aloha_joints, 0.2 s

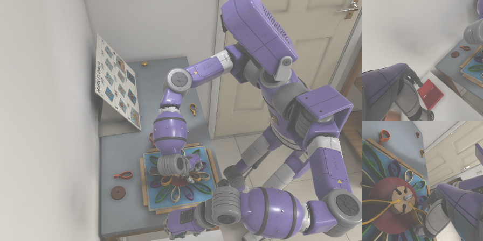R joints 121 -1 -118 69 -49 95 11, 405 29 41, -23 23 -94, -72 -70 0, 22, tips 15 21 124, 15 73 126, 7 44 69, -10 40 63. L joints 118 64 -77 94 90 -64 0, 578 283 221, 1 0 -100, -87 50 -1, 41, tips 15 -8 124, 15 -85 125, 6 -43 74, -10 -41 66. Torso joints 392. Base. Camera 742 635 1106, -29 -61 -74, -90 43 -1
[2.059, 1.123, -1.347, 1.640, 1.572, -1.123, -0.008, 0.42, 0.015, -0.008, 0.124, 0.015, -0.085, 0.125, 0.006, -0.043, 0.074, -0.010, -0.041, 0.066, 2.107, -0.012, -2.061, 1.207, -0.862, 1.661, 0.188, 0.23, 0.015, 0.021, 0.124, 0.015, 0.073, 0.126, 0.007, 0.044, 0.069, -0.010, 0.040, 0.063, 0.392, 0.000, 0.000, 0.000]

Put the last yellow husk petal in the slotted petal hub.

[2.059, 1.123, -1.347, 1.640, 1.572, -1.124, -0.008, 0.42, 0.015, -0.009, 0.124, 0.015, -0.085, 0.125, 0.006, -0.043, 0.075, -0.010, -0.040, 0.065, 2.111, -0.011, -2.059, 1.211, -0.860, 1.663, 0.190, 0.22, 0.015, 0.021, 0.124, 0.015, 0.072, 0.126, 0.007, 0.043, 0.073, -0.010, 0.040, 0.065, 0.392, 0.000, 0.000, 0.000]
